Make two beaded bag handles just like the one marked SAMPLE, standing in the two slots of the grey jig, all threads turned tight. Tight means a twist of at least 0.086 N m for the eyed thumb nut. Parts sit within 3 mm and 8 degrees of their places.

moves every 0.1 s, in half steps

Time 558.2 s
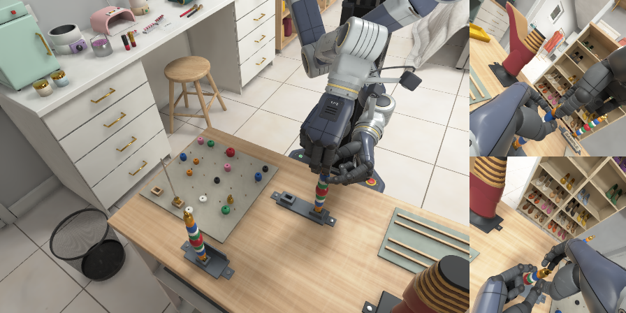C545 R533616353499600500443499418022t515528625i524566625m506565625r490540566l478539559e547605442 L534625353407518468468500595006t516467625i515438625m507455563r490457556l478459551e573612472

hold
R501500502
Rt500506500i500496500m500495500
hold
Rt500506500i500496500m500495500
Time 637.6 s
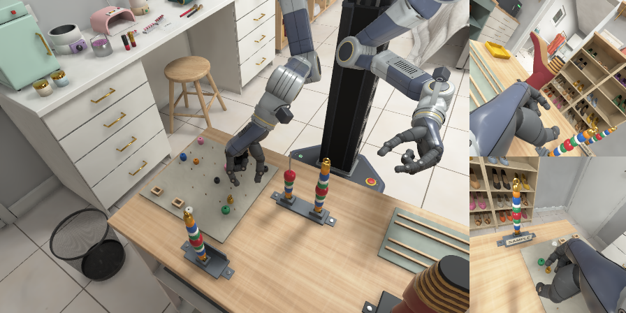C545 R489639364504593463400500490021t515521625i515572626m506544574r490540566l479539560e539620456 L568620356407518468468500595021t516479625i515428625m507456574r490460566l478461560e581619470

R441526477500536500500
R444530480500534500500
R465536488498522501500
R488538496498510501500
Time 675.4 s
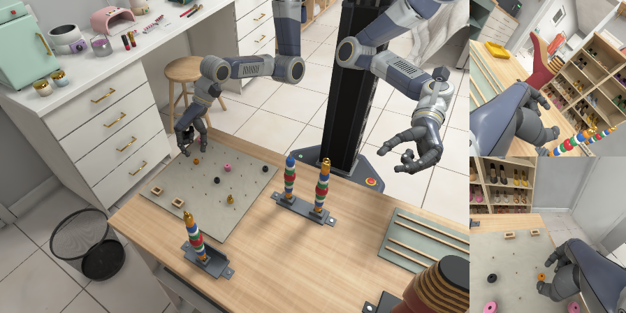C545 R453650405511593464404500471017t515525625i516570626m506543574r490540566l479539560e529632477 L568620356407518468468500595021t516479625i515428625m507456574r490460566l478461560e581619470

R502498499
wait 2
R499516498
R496532495
R497534497
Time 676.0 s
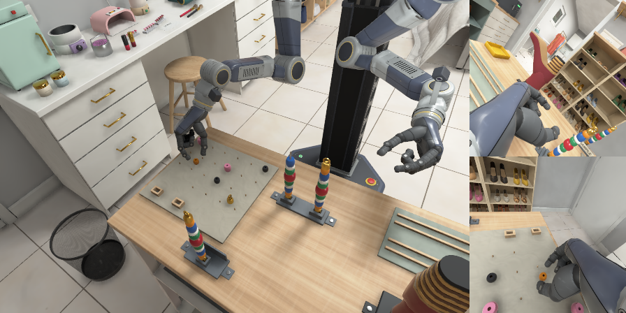C545 R453653404511593464404500471017t515525625i516570626m506543574r490540566l479539560e529632478 L568620356407518468468500595021t516479625i515428625m507456574r490460566l478461560e581619470

R500530500
R501516502
hold
hold
Rt500506500i500493500
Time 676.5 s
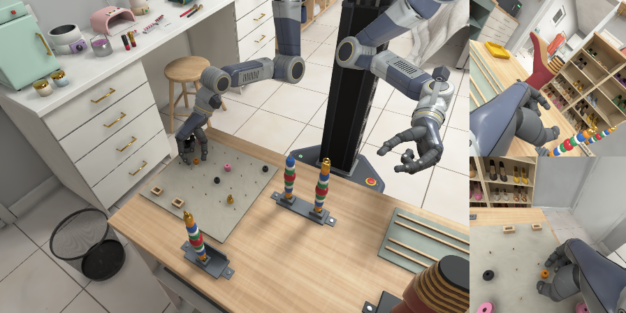C545 R452657404511593464404500471017t515525625i516570626m506543574r490540566l479539560e529632479 L568620356407518468468500595021t516479625i515428625m507456574r490460566l478461560e581619470

hold
Rt500505500i500493500
Rt499505500i500493500
Rt499505500i500493500
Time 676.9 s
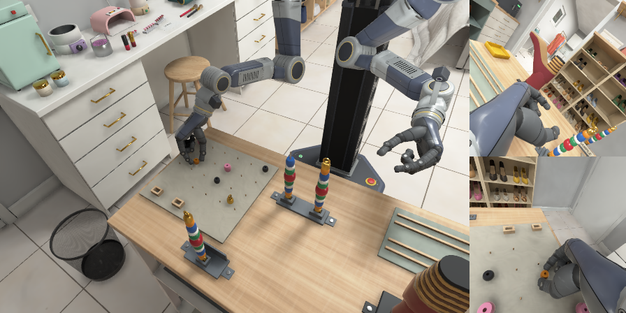C545 R452657404511593464404500471006t515531625i516561626m506543574r490540566l479539560e529632479 L568620356407518468468500595021t516479625i515428625m507456574r490460566l478461560e581619470

Rt500505500i501492500
Rt501504499i501494498l500500499
Rt501507497i502492496m500500497r500500497l500500498
R503502501t501508497l501500497
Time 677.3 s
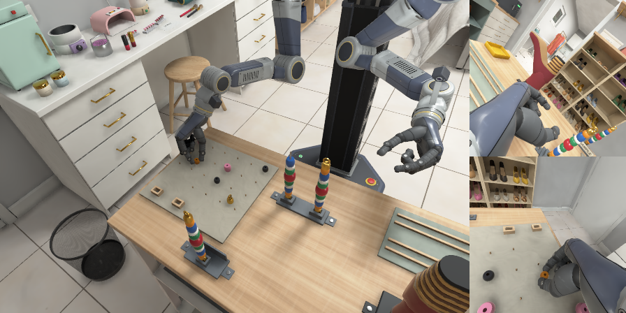C545 R452657404511593464404500471004t515531625i516558626m506543573r490540565l479539559e529632479 L568620356407518468468500595021t516479625i515428625m507456574r490460566l478461560e581619470

Rt500513497i501489497m500500497r500500497
Rt500512498m500500497r500500497l501500497
Rm500500497r500500497
Rt501511497i502488497m500500497r500500497l500500498
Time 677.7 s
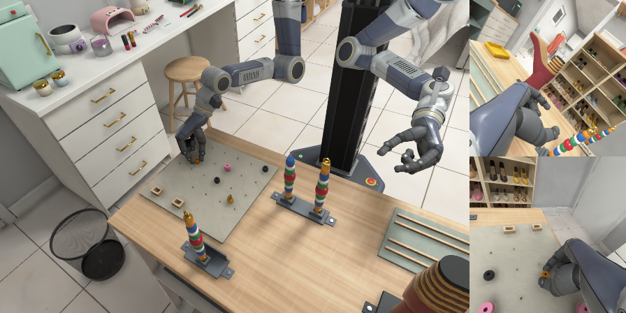C545 R452657404511593464404500471003t515533625i516559627m507544569r490540561l479539555e530632479 L568620356407518468468500595021t516479625i515428625m507456574r490460566l478461560e581619470

R501490502
R501468502m500500497r500501498l500501498e501494482
R507442497
R523424488500498500500
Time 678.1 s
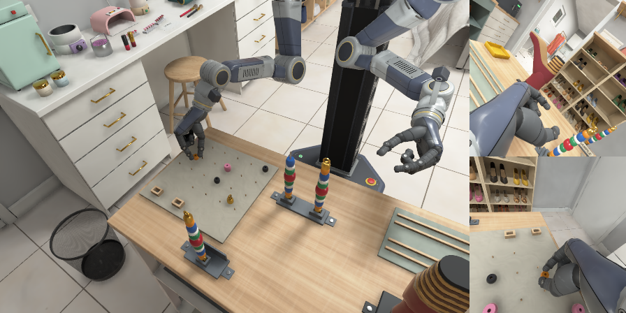C545 R453651403511593464404500471003t515533625i516558627m507544566r490540559l479540553e530631476 L568620356407518468468500595021t516479625i515428625m507456574r490460566l478461560e581619470

R543422478501494502500m500501499r500501499l500501499
R564436467500492500500t501510497
R574448459500490500500r499501499
R578452458500490500500i501490497r499501499
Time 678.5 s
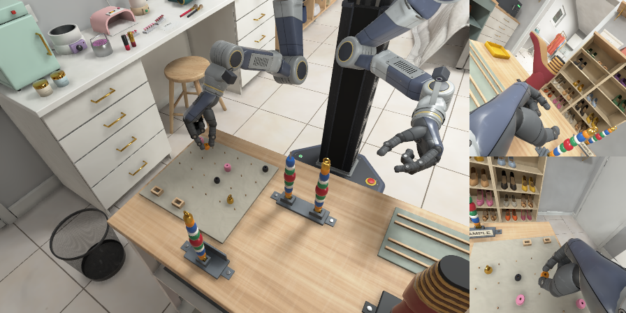C545 R466636397512593465406499466004t515533625i516558627m507545565r490541558l478541552e531630472 L568620356407518468468500595021t516479625i515428625m507456574r490460566l478461560e581619470

R578452458500490500500t501509498i501491497r500501500
R578454458500490500500t501508498m500500501l500500501
R578452458500490500500t501509498r500500501
R580452459500490500500m500499502r500500501
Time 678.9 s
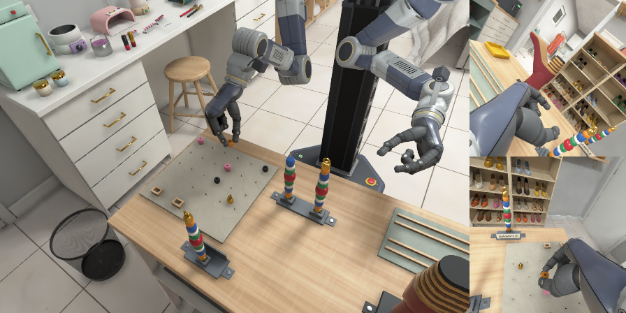C545 R483626387515593466409499459004t515532625i516558627m507545566r490542558l478541553e534627467 L568620356407518468468500595021t516479625i515428625m507456574r490460566l478461560e581619470

R580454459500490500500
R578454458502490499500e525476460
R578454458501488497500t502510497e527472459
R578454458499488498500
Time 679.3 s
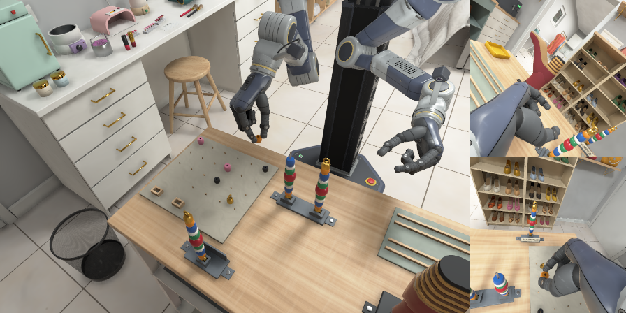C545 R501615378518593467412500452003t515532625i516558627m507544567r490542559l478541553e540622459 L568620356407518468468500595021t516479625i515428625m507456574r490460566l478461560e581619470

R569464457500492500500
R558478457500494500500
R542490459
R529500465
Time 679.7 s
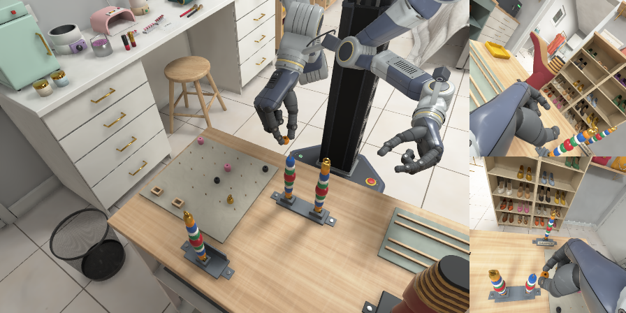C545 R514610368519593468415500448003t516533625i516558627m507544567r490542559l478541553e543617453 L568620356407518468468500595021t516479625i515428625m507456574r490460566l478461560e581619470

R518504475
R507502491
hold
hold
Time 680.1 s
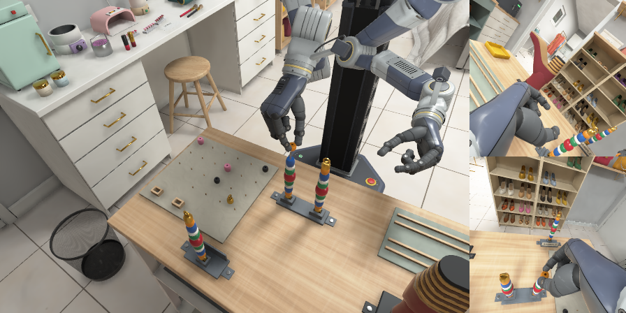C545 R517611365520593468415500448003t516533625i516558627m507544567r490542559l478541553e544616452 L568620356407518468468500595021t516479625i515428625m507456574r490460566l478461560e581619470

hold
hold
R499500503
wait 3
R498500501
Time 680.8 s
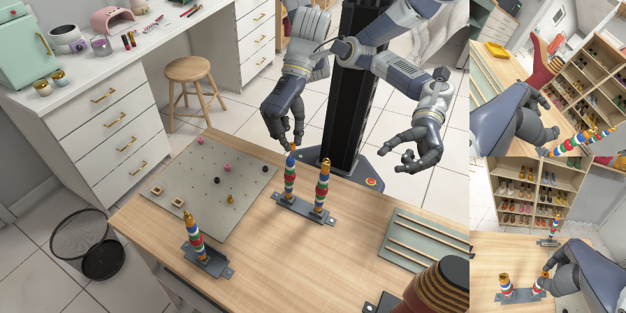C545 R516611365520593468415500448003t516533625i516558627m507544567r490542559l478541553e544616452 L568620356407518468468500595021t516479625i515428625m507456574r490460566l478461560e581619470

R497502499
R498504501
R501506502
R501508502
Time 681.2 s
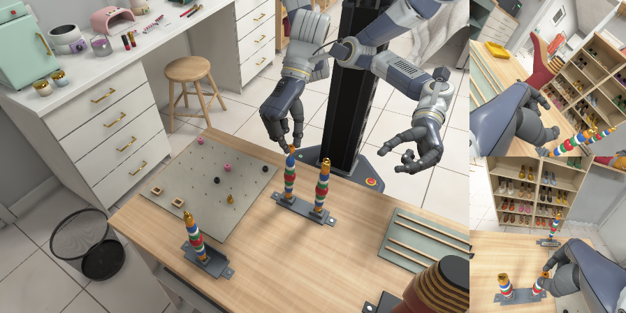C545 R516613364520593468415500448003t516533625i516558627m507544567r490542559l478541553e544616452 L568620356407518468468500595021t516479625i515428625m507456574r490460566l478461560e581619470

R501510502
R501512502
R501514502t500509498i502490497m500500499
R501514502
